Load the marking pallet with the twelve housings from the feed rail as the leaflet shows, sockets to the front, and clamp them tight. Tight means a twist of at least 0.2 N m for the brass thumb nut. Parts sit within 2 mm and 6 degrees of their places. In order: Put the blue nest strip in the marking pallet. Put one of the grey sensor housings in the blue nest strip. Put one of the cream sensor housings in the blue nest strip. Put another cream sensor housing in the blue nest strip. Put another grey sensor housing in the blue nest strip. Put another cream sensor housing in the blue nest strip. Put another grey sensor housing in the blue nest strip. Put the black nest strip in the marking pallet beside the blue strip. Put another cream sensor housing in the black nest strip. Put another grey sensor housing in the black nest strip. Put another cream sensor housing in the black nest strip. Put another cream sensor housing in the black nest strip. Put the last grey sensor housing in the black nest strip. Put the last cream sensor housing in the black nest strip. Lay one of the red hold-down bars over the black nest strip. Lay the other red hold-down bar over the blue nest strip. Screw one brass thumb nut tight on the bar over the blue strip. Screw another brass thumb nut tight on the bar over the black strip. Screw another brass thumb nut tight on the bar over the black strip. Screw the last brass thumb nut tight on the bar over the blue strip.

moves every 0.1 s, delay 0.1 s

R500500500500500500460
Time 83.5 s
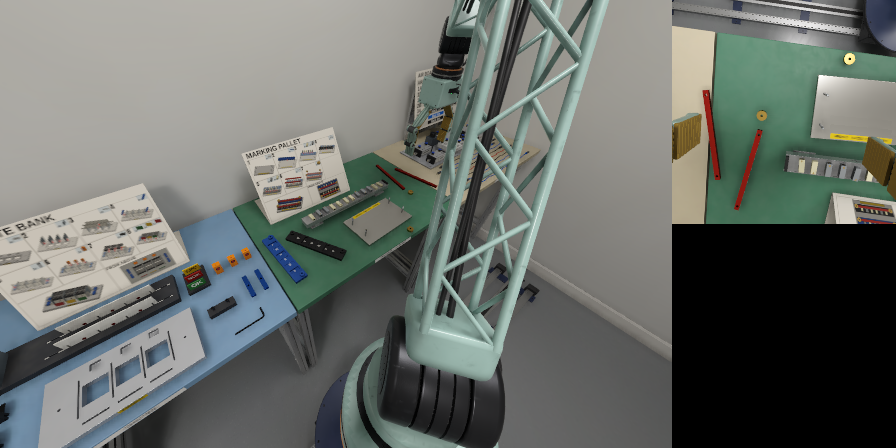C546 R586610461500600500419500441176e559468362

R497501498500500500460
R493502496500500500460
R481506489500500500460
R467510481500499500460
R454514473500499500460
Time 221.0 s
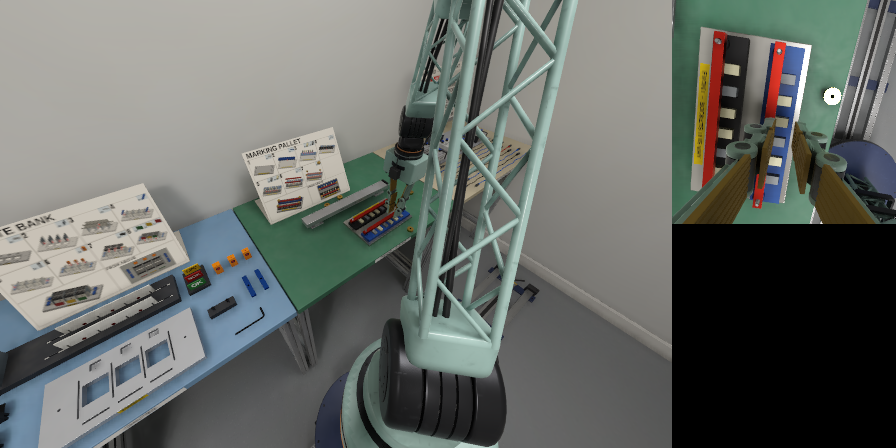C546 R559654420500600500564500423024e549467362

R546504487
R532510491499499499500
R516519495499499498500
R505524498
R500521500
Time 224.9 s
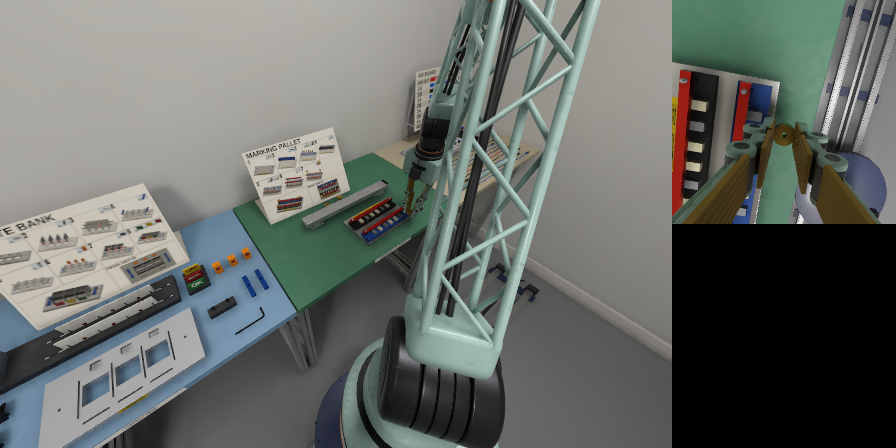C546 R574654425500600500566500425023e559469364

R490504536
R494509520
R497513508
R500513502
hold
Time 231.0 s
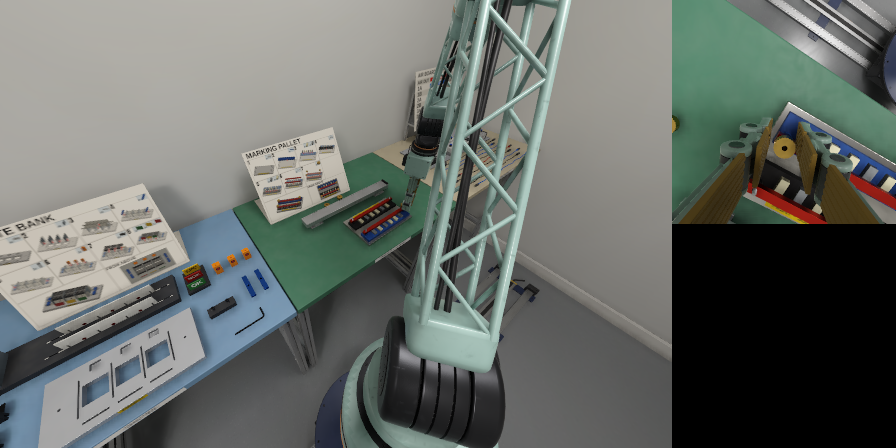C546 R575661439499600500452500412030e560478375

R482500509
R488500501
R497500494
R508499489
R516500488
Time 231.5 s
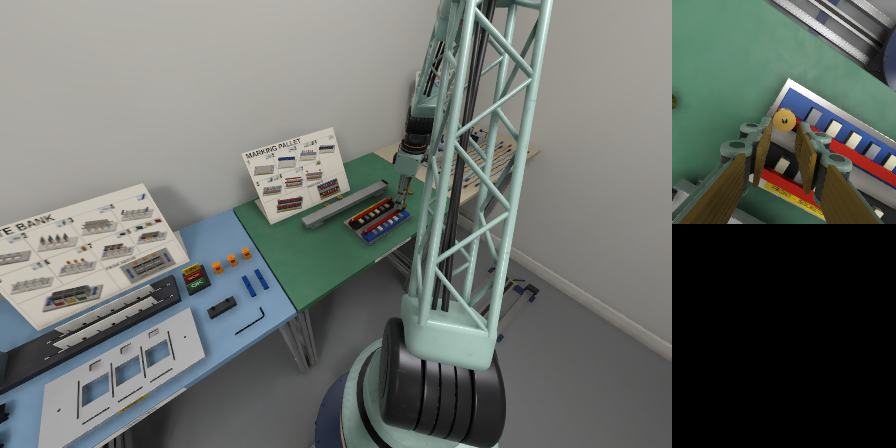C546 R568661441501600500452500412030e555478377

R520500487
R517500491
R511500499
R503500506
R493501511
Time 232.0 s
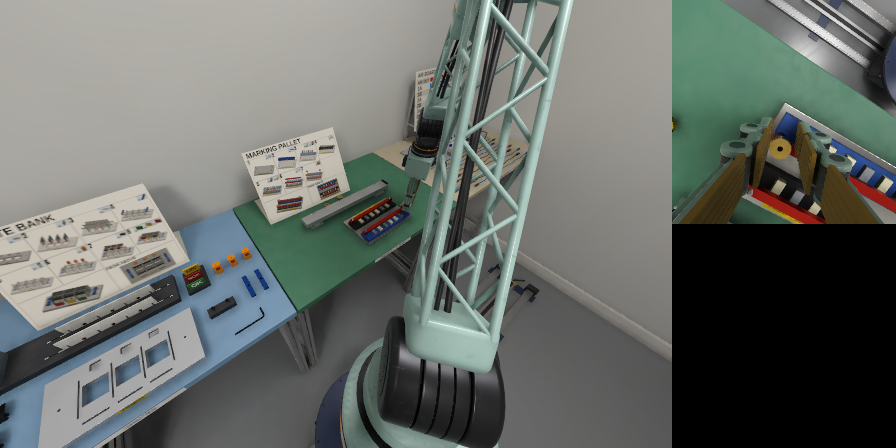C546 R576661438500600501452501412030e561477374

R484501512
R481500513
R483500509
R488500501
R497500494
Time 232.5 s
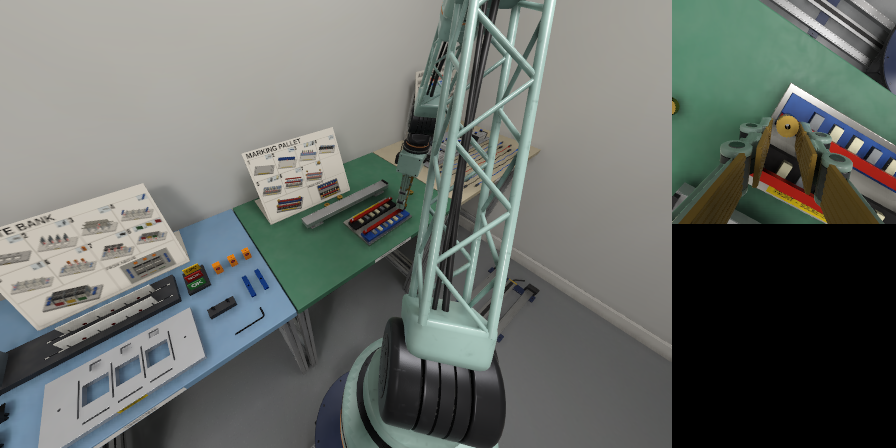C546 R569661442500600499452500412030e556479377

R507500489
R516500488
R519500487
R518500491
R512500499
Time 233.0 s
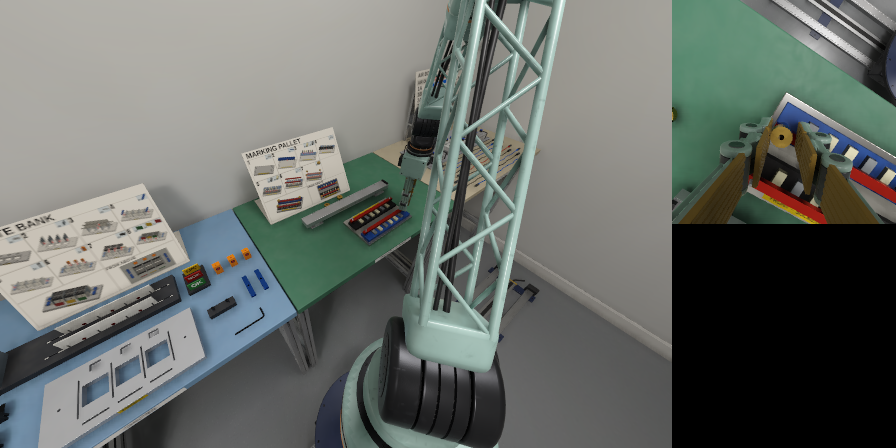C546 R573661438500600501452501412030e559477374

R503501506
R492501511
R484501512
R481500513
R483500509
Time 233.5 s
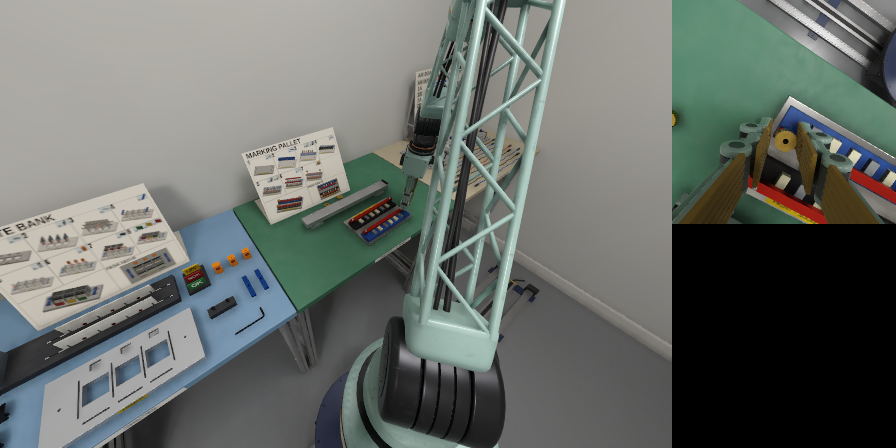C546 R573661440500600499452499412030e559479376

R488500502
R497500494
R507499489
R516499488
R519500487
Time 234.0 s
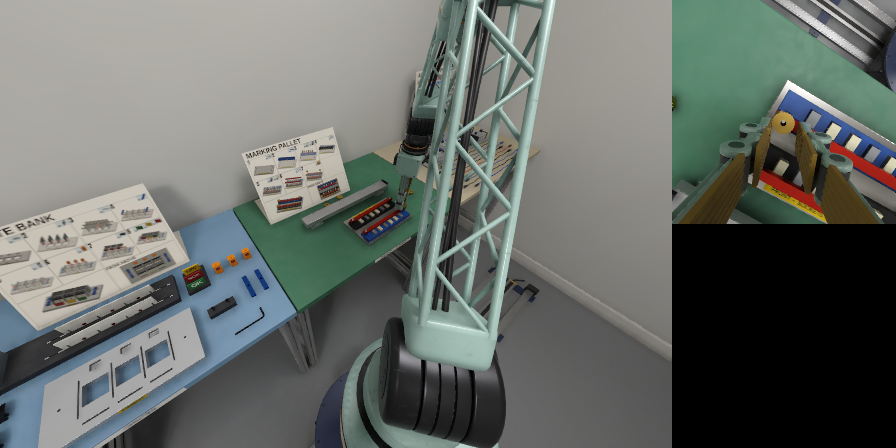C546 R570661440501600501452501412030e556478376

R517500491
R512500499
R504501506
R493501511
R484501512
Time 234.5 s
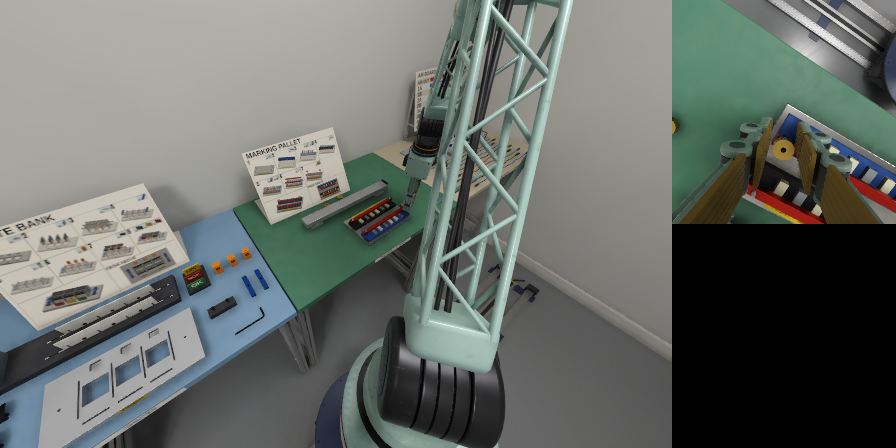C546 R576661439499600500452500412030e561478375

R480500513
R482500509
R488500502
R497500494
R508500489
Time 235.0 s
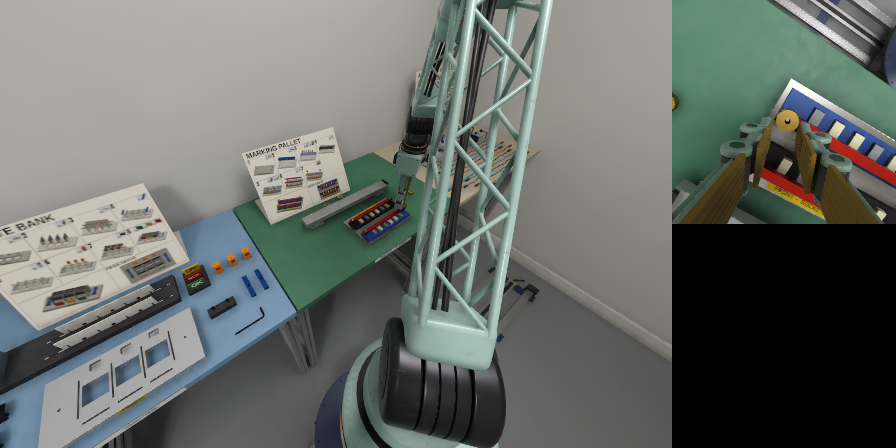C546 R568661442501600500452500412030e556479377

R516500488
R520500487
R517500491
R511500499
R503500506
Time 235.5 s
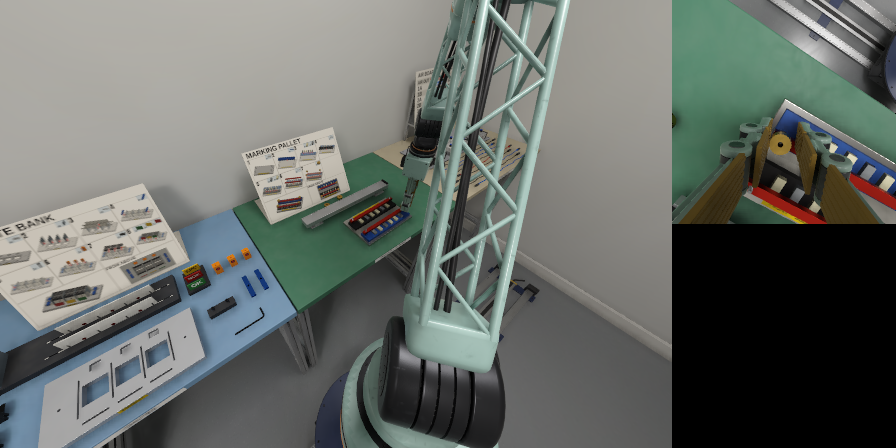C546 R575661438500600501452501412030e560477374

R493500511
R484500512
R481500513
R483500509
R488500501
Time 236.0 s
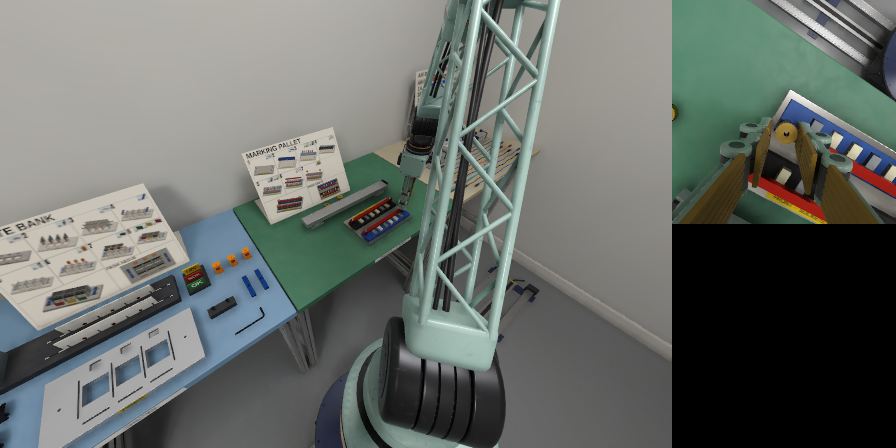C546 R571661441500600499452499412030e557479377

R497500494
R507500489
R513500491
R510500496
R505500500
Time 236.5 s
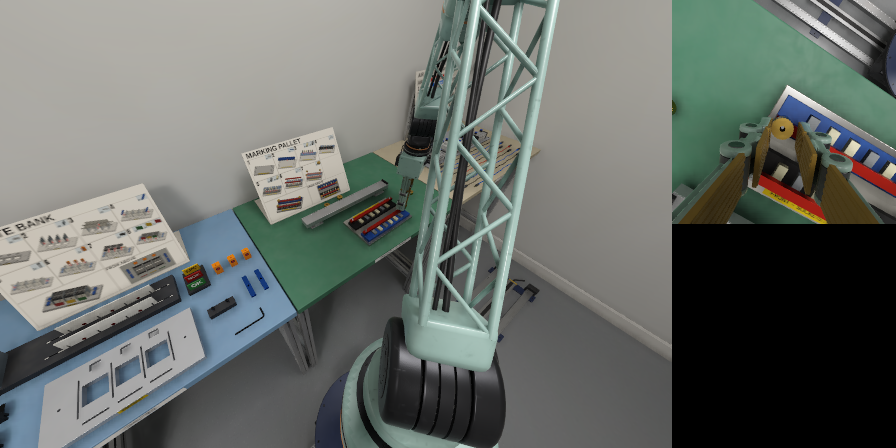C546 R571661440500600501452501412030e557478376

hold
R501500501
R500500501
hold
R499500499
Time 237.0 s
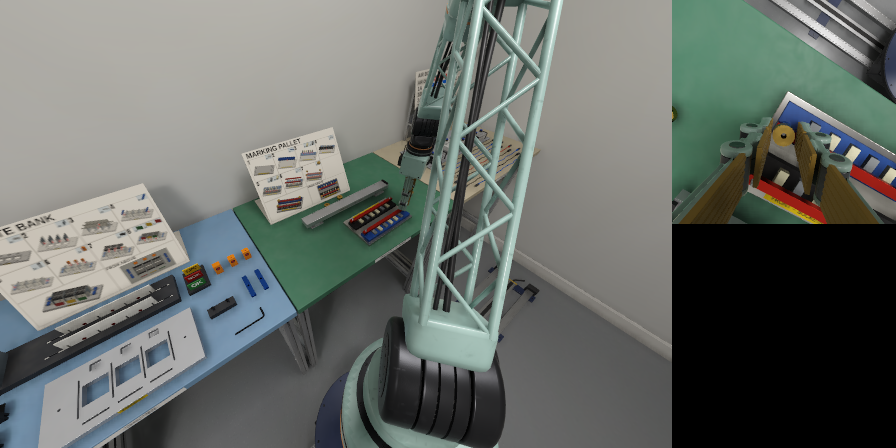C546 R572661440500600500452500412030e558478376

R498500497
R501500494
R510500492
R514500492
R512500499
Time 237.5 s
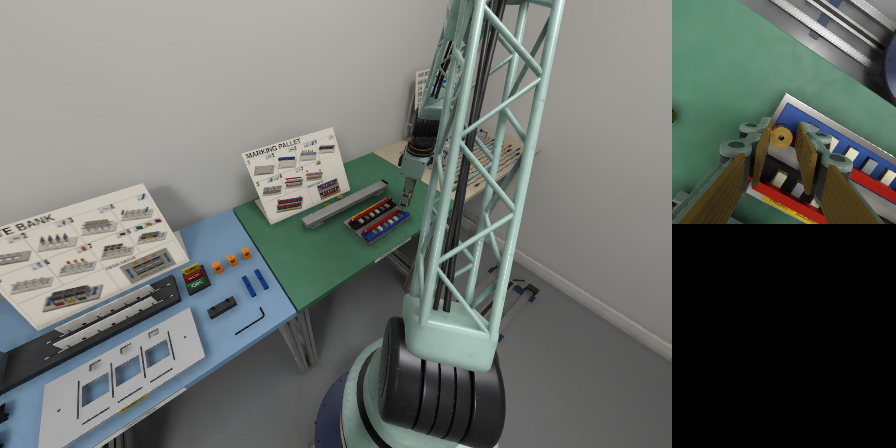C546 R574661438500600501452501412030e559478375

R503500506
R493501511
R484501512
R481500513
R483500509
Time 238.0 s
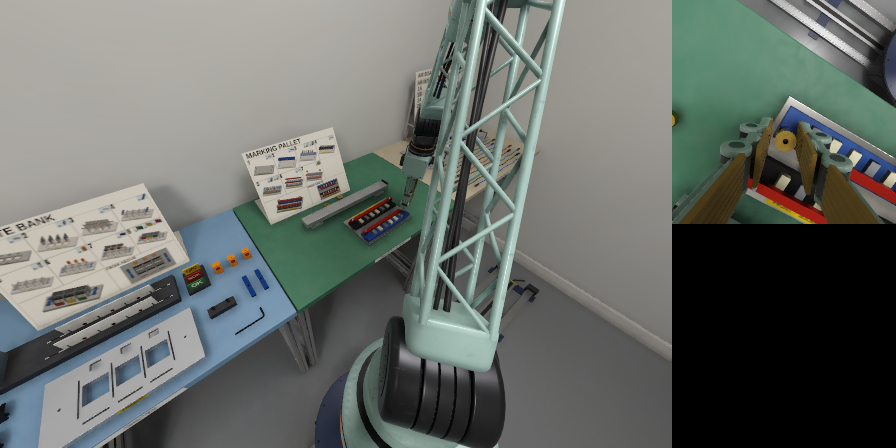C546 R573661440500600500452500412030e559479376

R488500501
R497500494
R507500489
R513500491
R511500496
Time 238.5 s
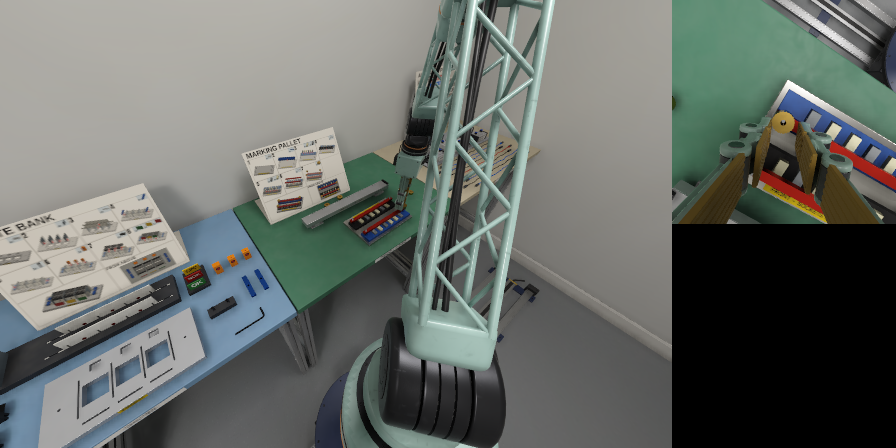C546 R569662440501600501452501412030e556478376

R506500500499500500470
hold
hold
hold
hold
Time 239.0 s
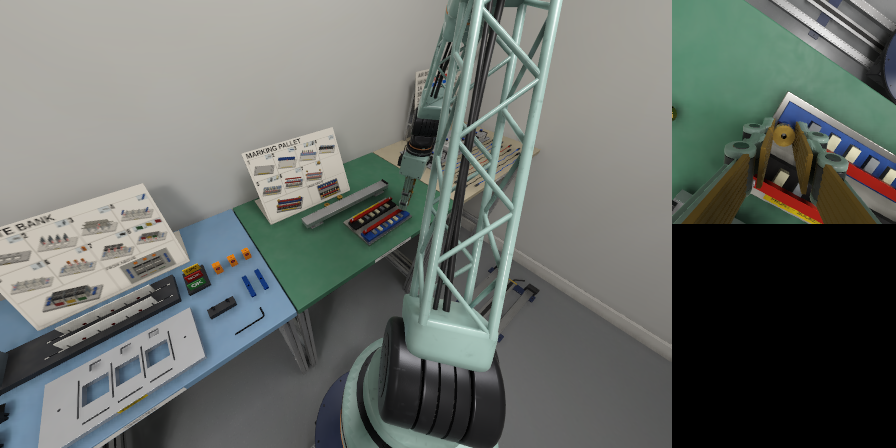C546 R572662440500600500452500412024e558479376

hold
R500500500500507500500
R500500500500522500500
R500500500500534500500
R500500500500539500500
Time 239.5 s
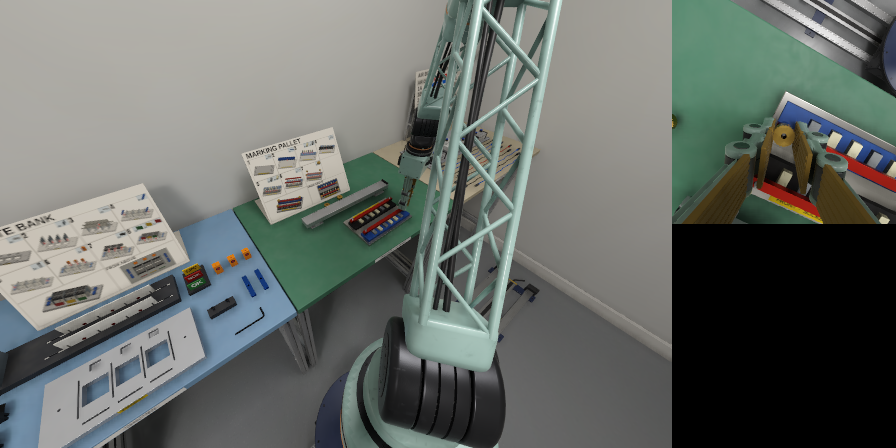C546 R572662440500600500441500419023e558479376

R500500500500539500500
R500500500500539500500
R500500501500533500500
R500500501500519500500
hold
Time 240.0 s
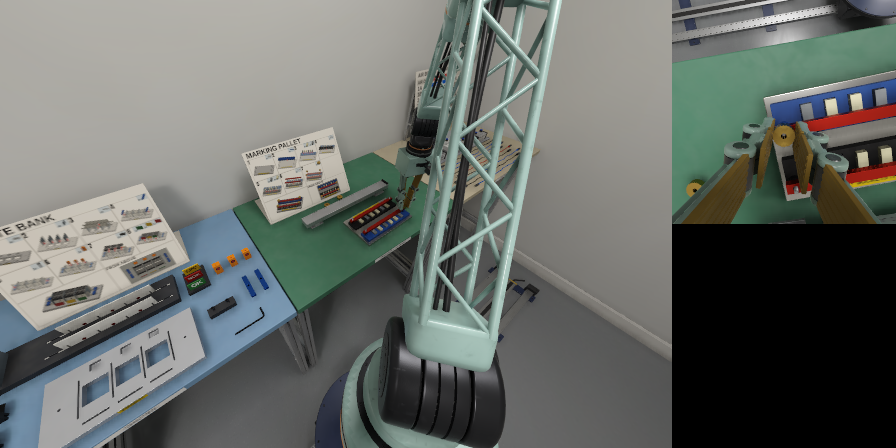C546 R572662440500600500404500472024e558479376

hold
R500500500501518500500
R500500500501535500500
R500500500500543500500
R500500500499542501500
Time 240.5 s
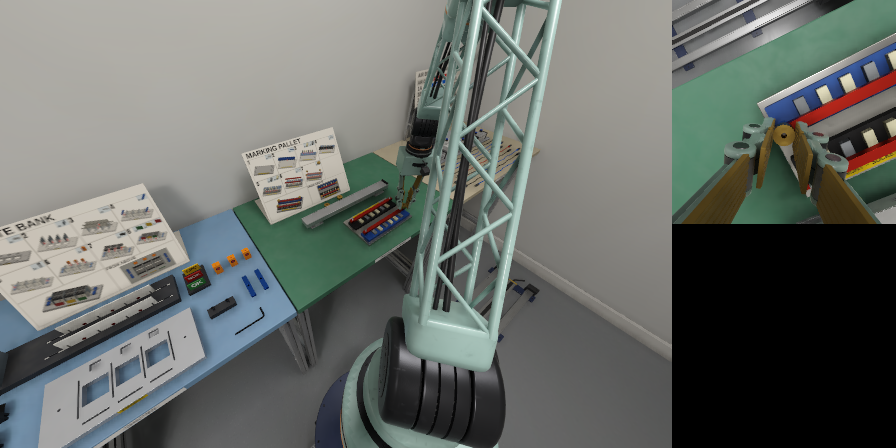C546 R572662440500600500400500493024e558478376

R500500500499530501500
R500500500500513500500
hold
hold
R500500500500500500513
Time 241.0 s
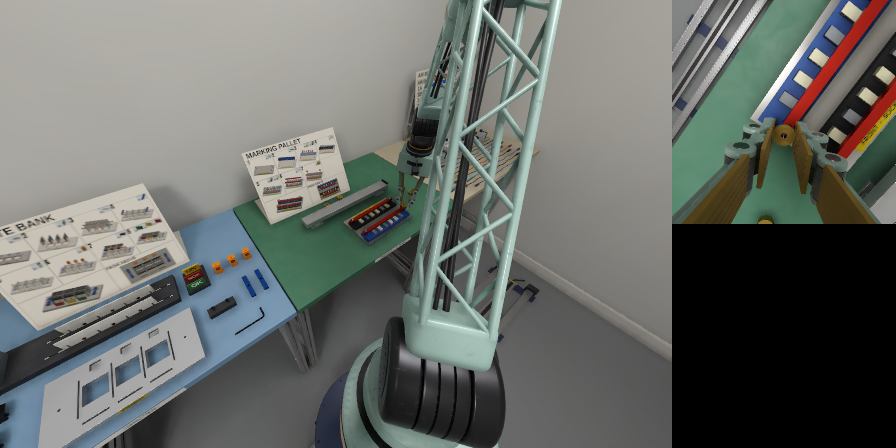C546 R572662440500600500409500541023e558479376

hold
hold
hold
R500499500
R500496500
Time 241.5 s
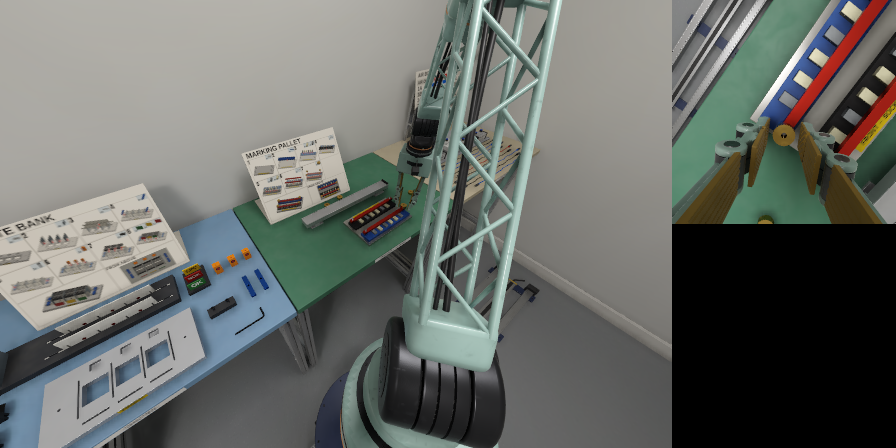C546 R572662440500600500409500541037e558479376

R500491500
R500484500
R500479500
R504483507500497500500
R509491517500492500505
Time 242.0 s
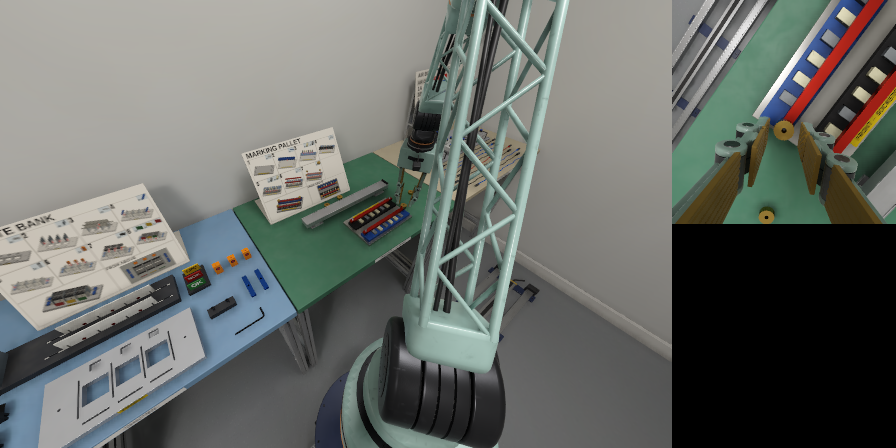C546 R572657440500600500409500541037e558475372

R517499534499484500500
R524500548499477500500
R528501557500473500500
R529502559501472500500
R526503552502475499500
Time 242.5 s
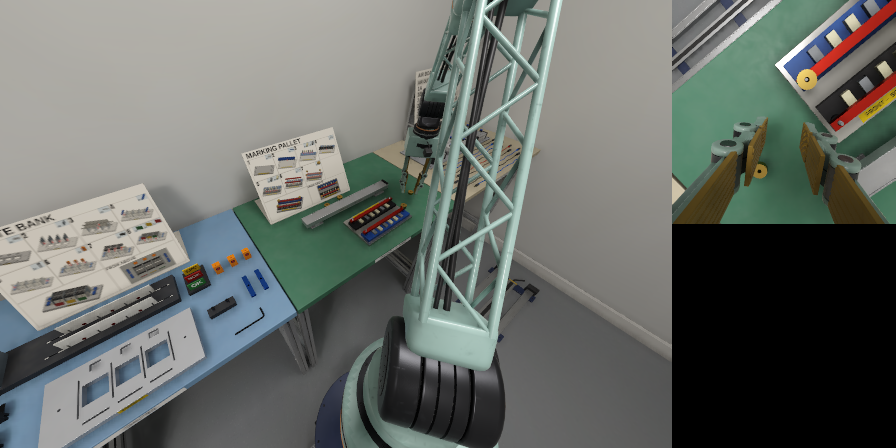C546 R580653455500600499401500516042e562483380

R521506542502480499500
R512514525502488499500
R506522512503495499500
R502524503503499499500
R501519500
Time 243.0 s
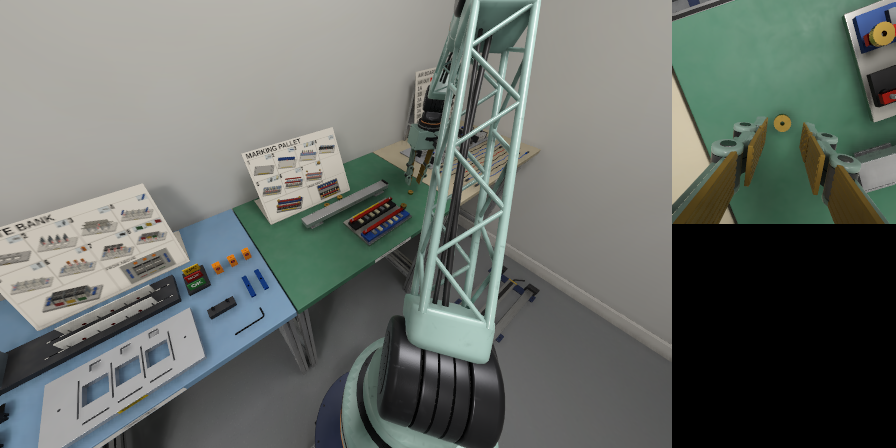C546 R590658477499600498402499481042e568496392

R500512500
hold
hold
hold
hold
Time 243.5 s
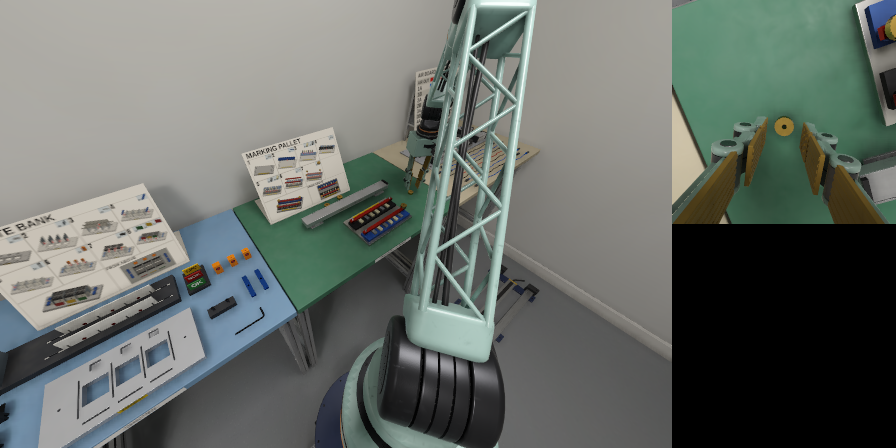C546 R590663477500600500402500481042e568498393

R500503499
R500508499
R500516500
R500521500
R500519500
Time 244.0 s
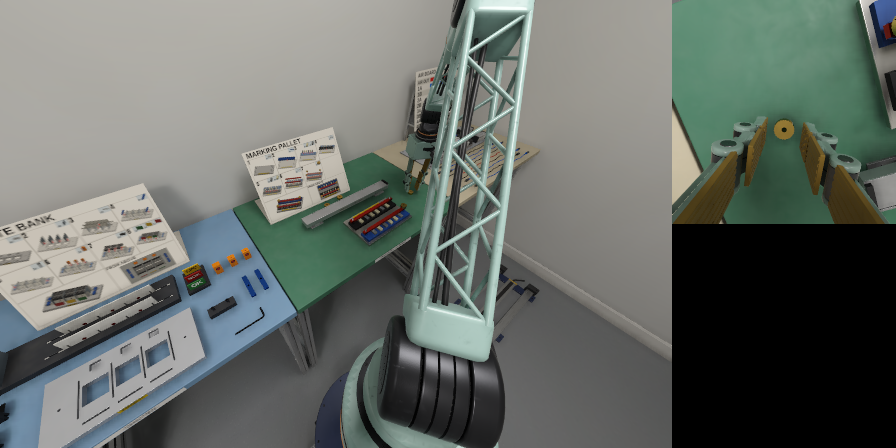C546 R590668477500600500402500481042e568500395

R500512500
R500504500
hold
hold
hold
R500501500500500500473
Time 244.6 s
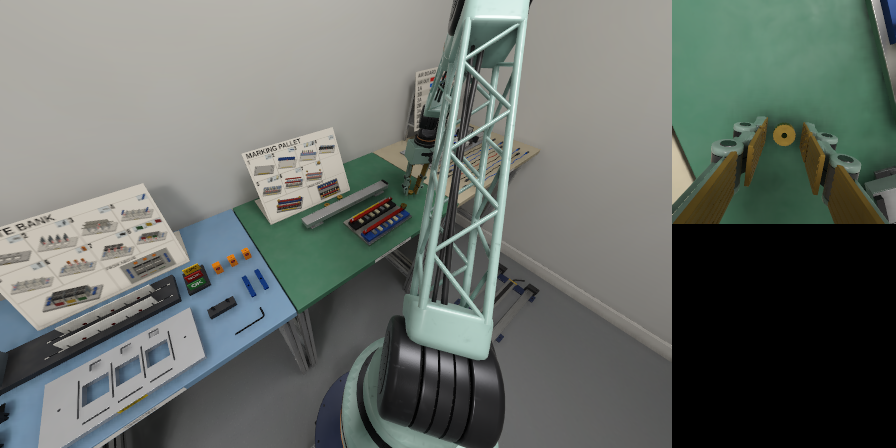C546 R590672477500600500402500481042e569503397

hold
R500500500
hold
hold
hold
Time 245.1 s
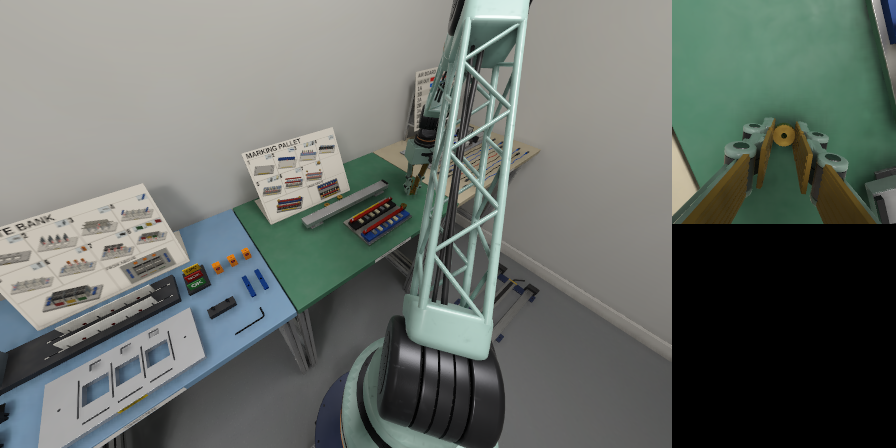C546 R590672477500600500402500481023e569503397

R500498500
R500495500
R499485500
R499472499
R494463495500497500500
R484461490499492500500
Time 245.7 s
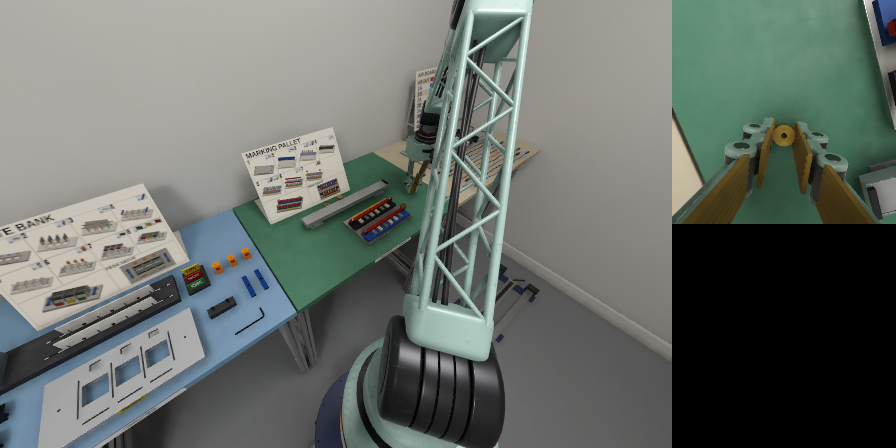C546 R590666477500600501402500481023e568499394

R469470483499485500500
R455481474499478500500
R447493469499475500500
R444497468498474500500
R453500473498478501500
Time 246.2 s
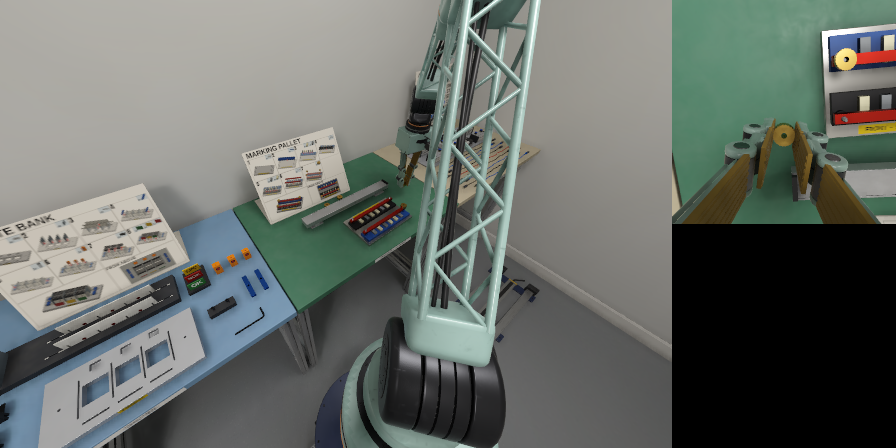C546 R576654468501600502410501457023e557485383

R467504481498484501500
R482509489498491502500
R493514497
R499513499
R501507500
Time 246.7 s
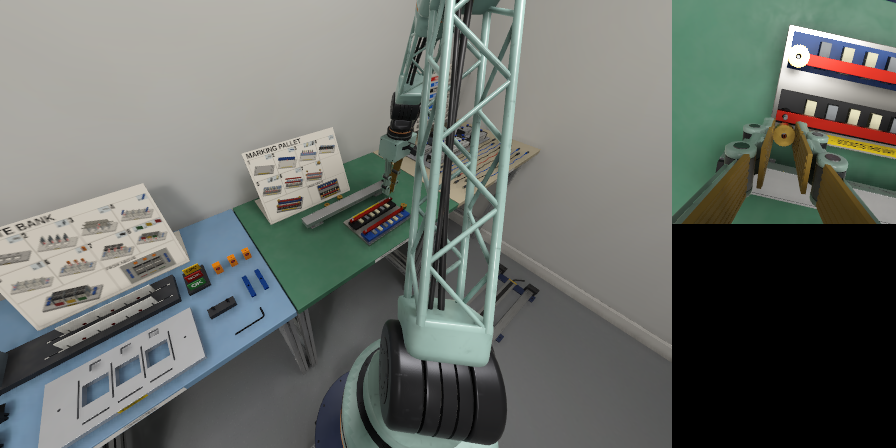C546 R558656457501600500426501432023e548482381

hold
hold
hold
R501500499
R502501498
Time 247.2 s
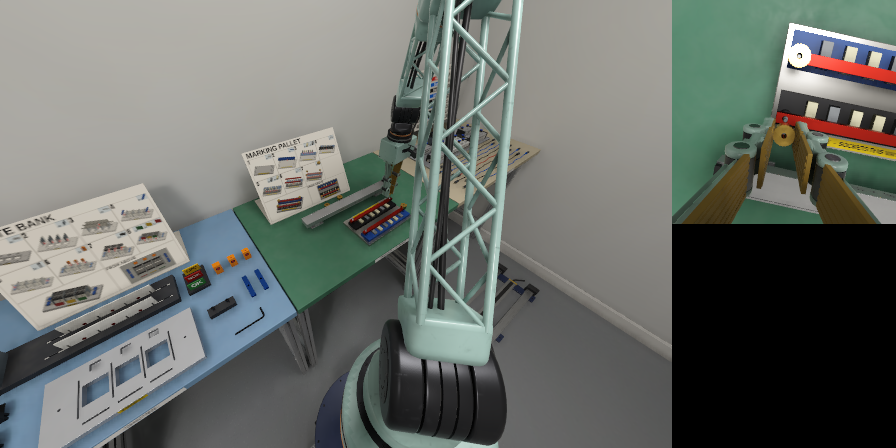C546 R558658457500600500426500433023e549483382

R504501496
R505501494
R504501495
R503502497
R501503499
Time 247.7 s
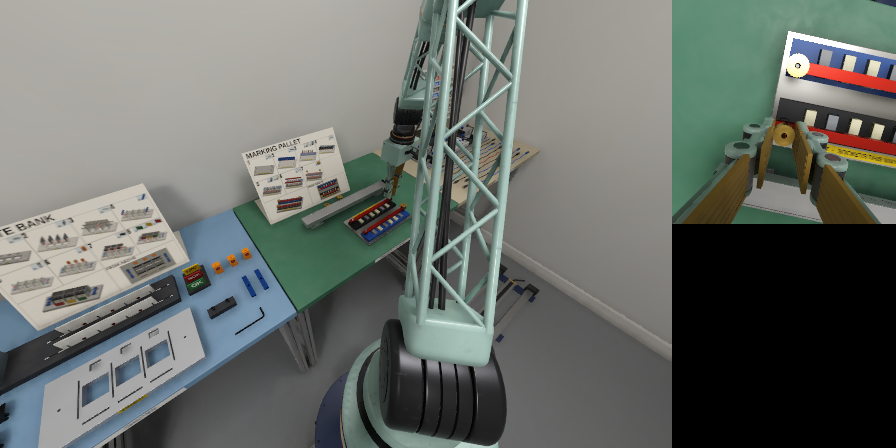C546 R560659455500600501426500433023e550482382

R501503500
R500504500
R500504500
hold
R500501500500501500500
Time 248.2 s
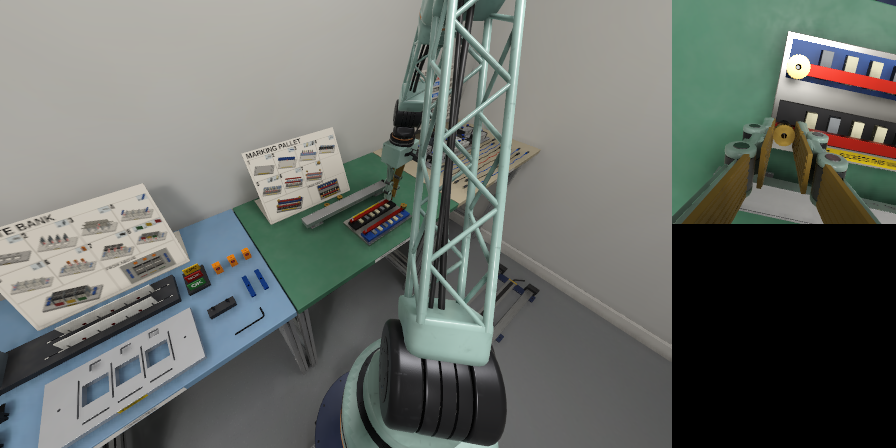C546 R560661455500600500426500433023e550483383

R500501500500504500500
R500501500500510500500
R500501500500523500500
R500501500500534500500
R500501500500540500500
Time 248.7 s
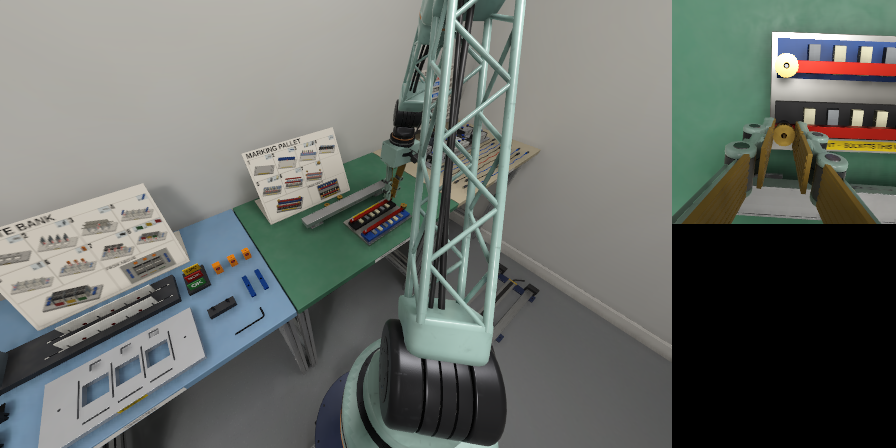C546 R560661455500600500413500451023e550483383

R500501500500542500500
R500501500500542500500
R500501500500542500500
R500501500500540500500
R500501500500530500500
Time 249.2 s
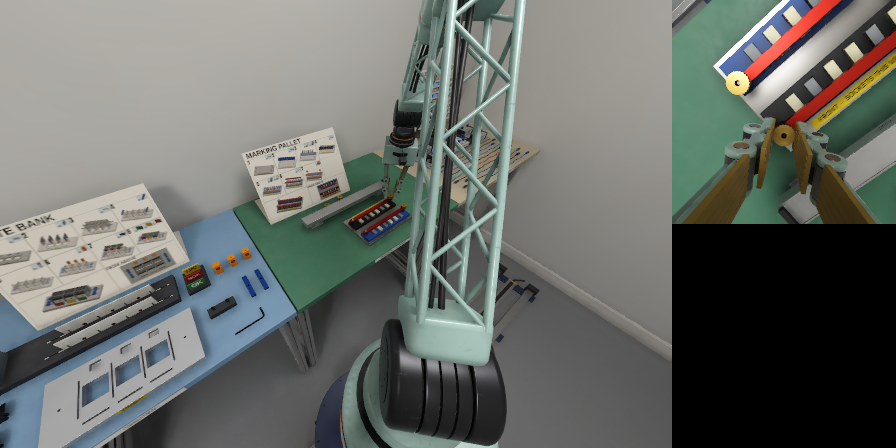C546 R560661455500600500402500517023e550483383

R500501500500517500500
R500501500500507500500
R500501500500502500500
hold
hold
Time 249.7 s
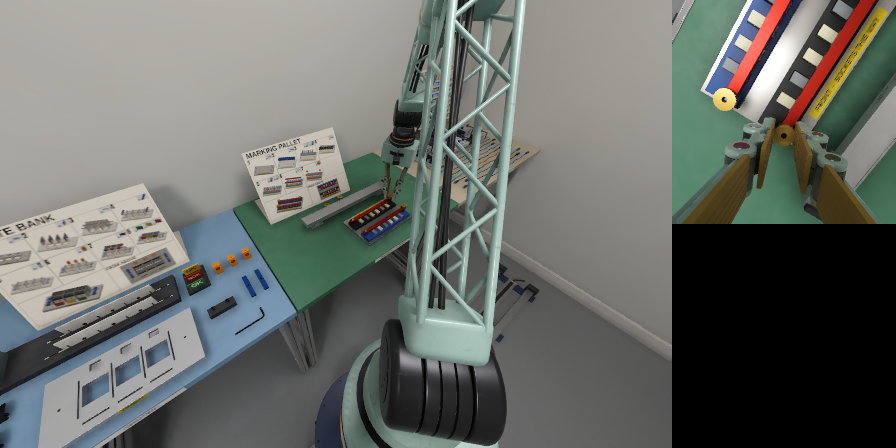C546 R560661455500600500411500546023e550483383

R500500500500500500500
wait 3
R500500500500500500510
R500500500500500500506
hold
hold
R499500501
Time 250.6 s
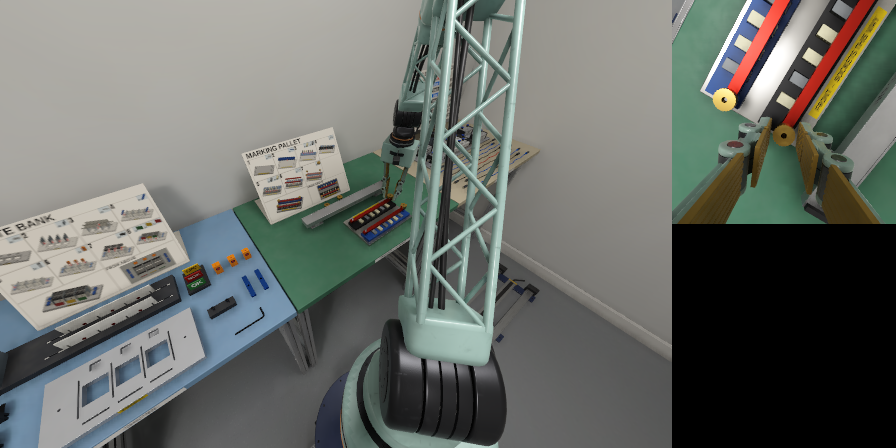C546 R560661455500600500412500547033e550483383

R497500502
R494500500
R492500492
R492500486
R498500487
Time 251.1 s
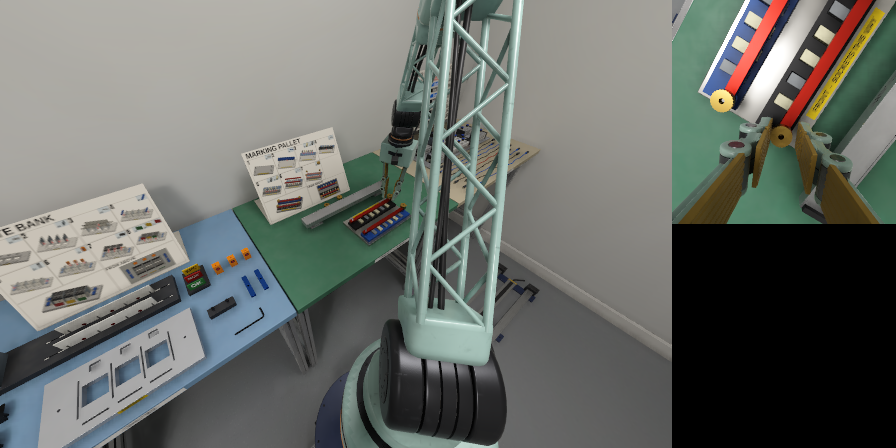C546 R558661454500600500412500547030e549483382

R505500494
R510500505
R511500514
R512501520
R510501519
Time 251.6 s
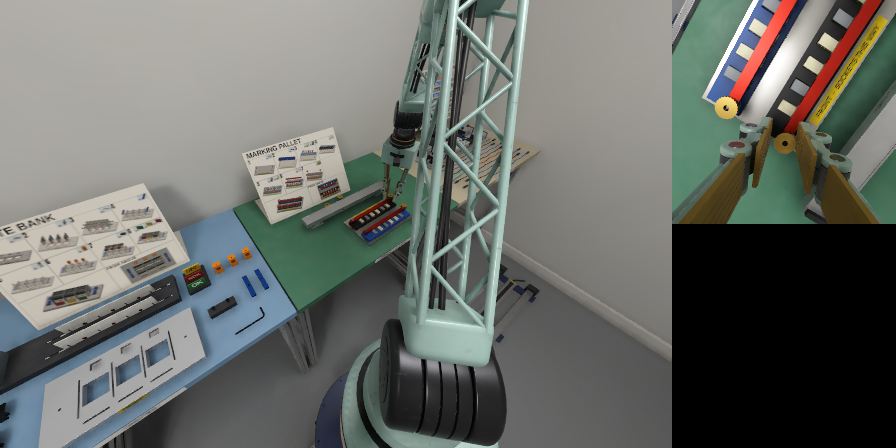C546 R560661454500600500411500546030e551483382

R502500514
R495500505
R489500494
R489500485
R487500480
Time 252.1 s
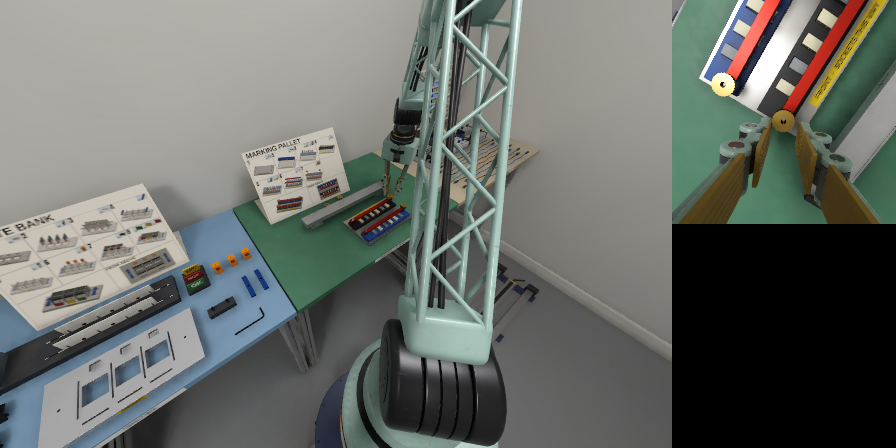C546 R561661459500600500412500547030e551485384

R491500481
R498500487
R505500495
R510501505
R511501514
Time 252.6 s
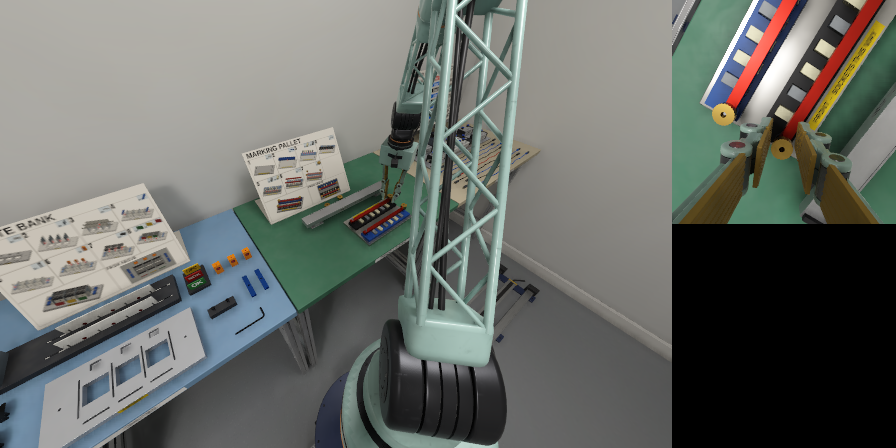C546 R559661451501600501412500547030e549481381

R512501519
R510500519
R502500514
R495500506
R489500494
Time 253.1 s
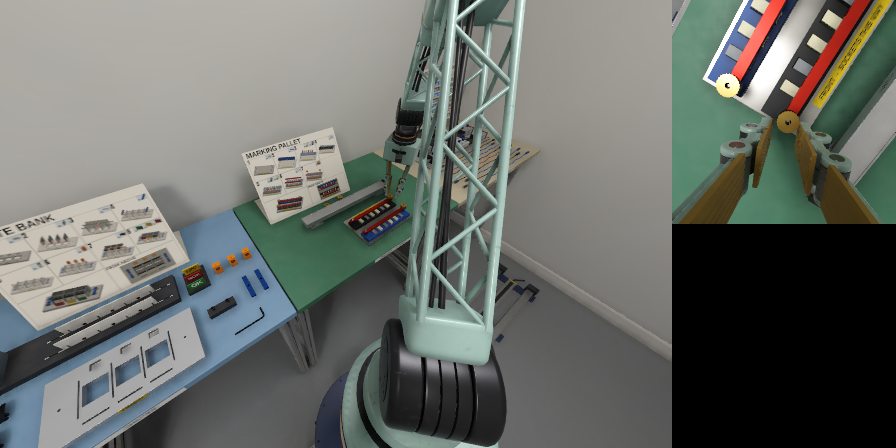C546 R562661459499600499412500547030e552485385

R489500485
R488500480
R491500482
R497500487
R505500495
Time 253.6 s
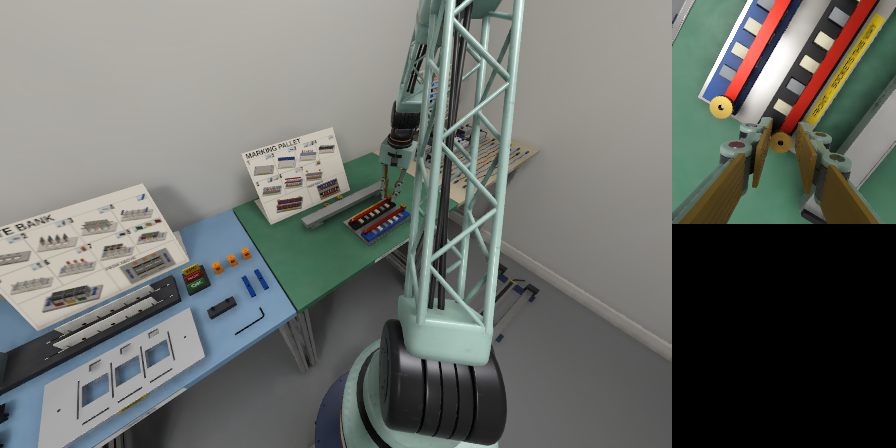C546 R558661452501600500412500547030e549482382

R510500505
R511500514
R512500520
R510500519
R502500514
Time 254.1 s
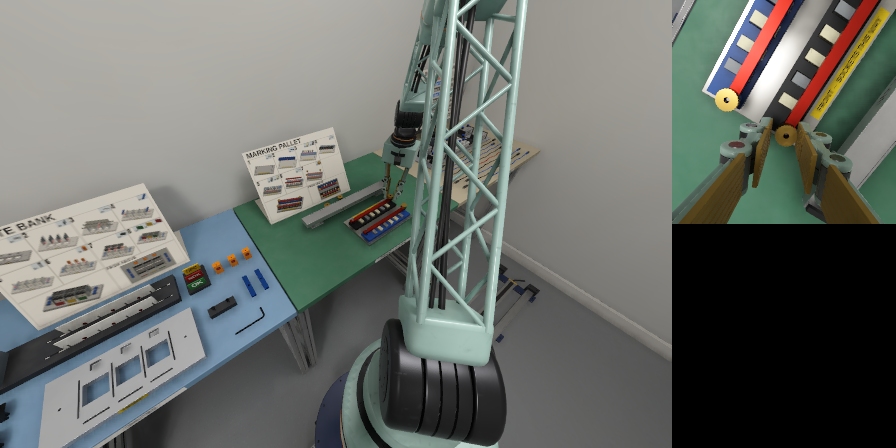C546 R561661456500600500411500546030e551484383

R495501505
R490500494
R489500485
R487500480
R490500482
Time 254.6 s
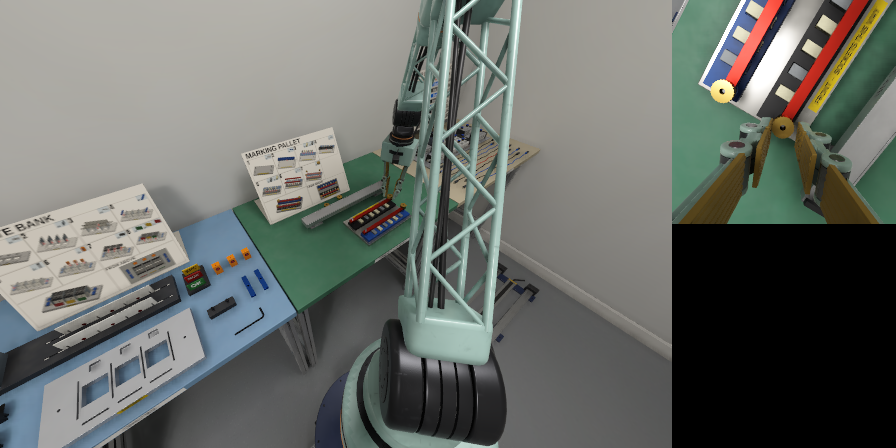C546 R560661456500600500411500547031e550484384

R498500487
R505500495
R510500505
R511500515
R512500520
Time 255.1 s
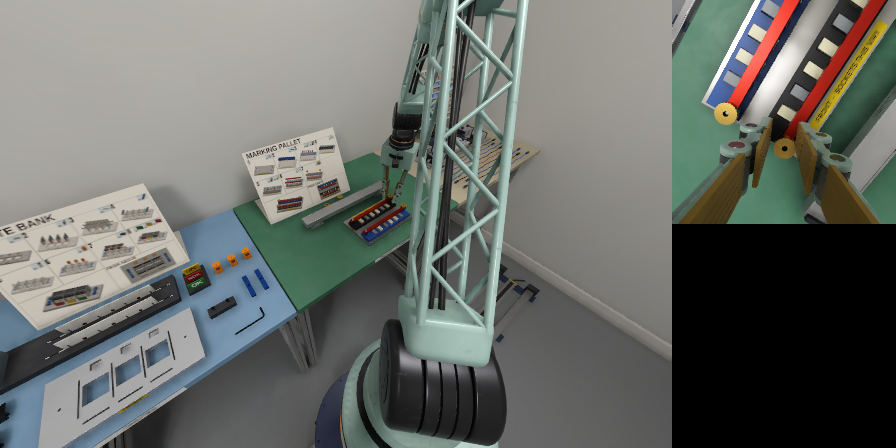C546 R559661452500600501411500546030e550482381

R510500519
R502500513
R495500505
R489500494
R489500485
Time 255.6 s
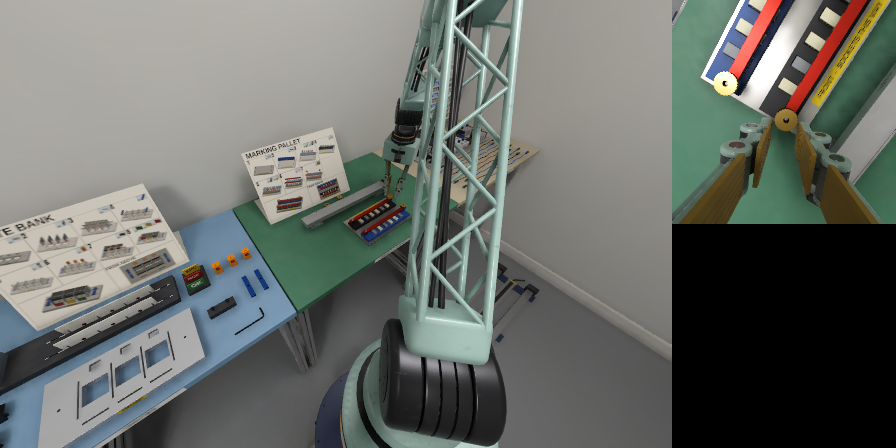C546 R561661459500600499412500547030e551486385

R488500481
R490500482
R497500487
R505500495
R511500505
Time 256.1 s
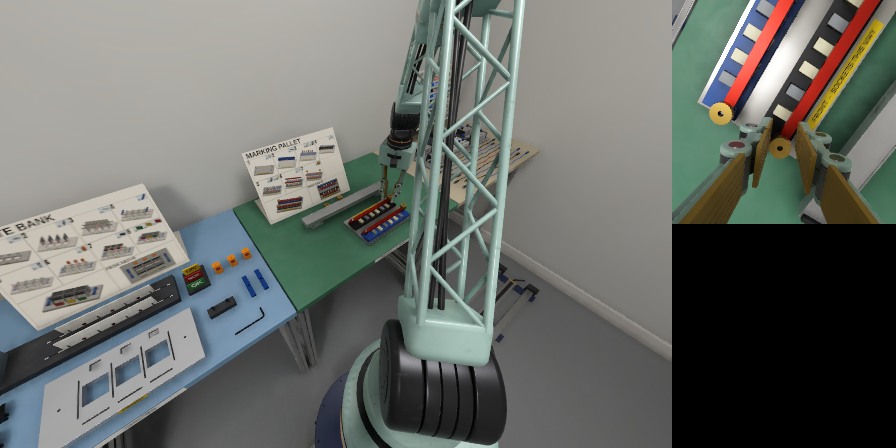C546 R558661452501600501412500547030e549482381

R511501514
R512501519
R509500519
R502500514
R495500505
